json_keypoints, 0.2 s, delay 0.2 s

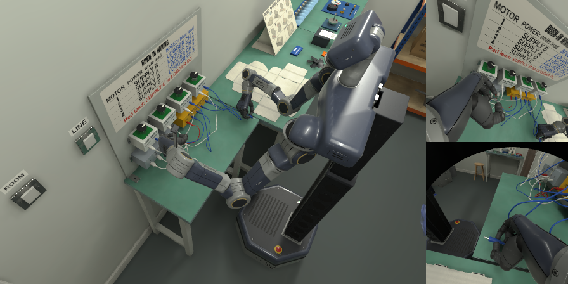R 400 -207 24, -46 7 -88, 15 99 0, 0, tips 18 35 106, 19 56 108, 6 44 65, -10 40 57, -21 40 52. L 498 314 370, 9 -87 -49, -94 -24 26, 11, tips 17 -29 106, 17 -65 108, 7 -44 74, -10 -40 66, -22 -39 60. Base. Camera 72 810 1216, 28 -51 -81, -86 -51 2
{"right": {"points": [455.1, -215.7, 130.0, 398.1, -217.3, 24.0, 401.1, -197.6, 23.9], "thumb": [17.6, 35.3, 106.0], "index": [18.8, 55.6, 107.9], "middle": [6.5, 44.1, 64.5], "ring": [-9.6, 40.5, 57.5], "little": [-21.2, 39.6, 52.2]}, "left": {"points": [487.8, 418.3, 428.9, 483.8, 310.4, 374.4, 512.4, 317.7, 366.5], "thumb": [17.2, -28.7, 106.0], "index": [17.4, -65.0, 107.9], "middle": [6.7, -43.6, 73.8], "ring": [-9.7, -39.7, 65.8], "little": [-21.5, -39.0, 59.8]}, "base": [0.0, 0.0, 0.000]}

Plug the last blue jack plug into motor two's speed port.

{"right": {"points": [441.4, -228.2, 173.7, 389.1, -215.6, 65.9, 399.2, -197.8, 65.1], "thumb": [18.3, 41.0, 103.5], "index": [19.8, 49.7, 105.0], "middle": [6.5, 45.1, 63.0], "ring": [-9.8, 41.1, 56.8], "little": [-21.3, 41.0, 50.9]}, "left": {"points": [487.7, 418.3, 428.8, 483.6, 310.4, 374.3, 512.4, 317.7, 366.4], "thumb": [17.2, -28.6, 106.0], "index": [17.3, -64.8, 107.9], "middle": [6.6, -43.6, 73.1], "ring": [-9.8, -39.9, 65.3], "little": [-21.2, -39.0, 59.5]}}
